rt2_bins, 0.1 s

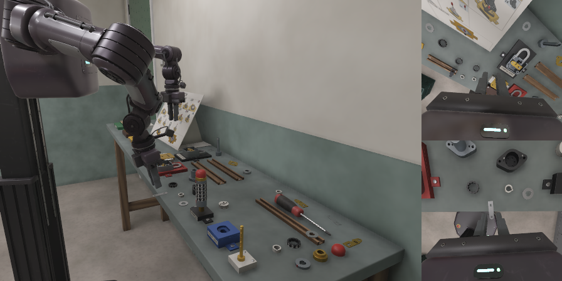R 326 -98 45, 21 9 -97, 41 -91 1, 20. L 381 362 171, 0 0 -100, 77 -64 0, 18. Base. Camera 409 -974 411, 10 96 -26, 99 -11 -1

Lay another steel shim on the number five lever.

0 129 129 122 128 128 128 209 128 128 128 128 128 128 213 128 128 128
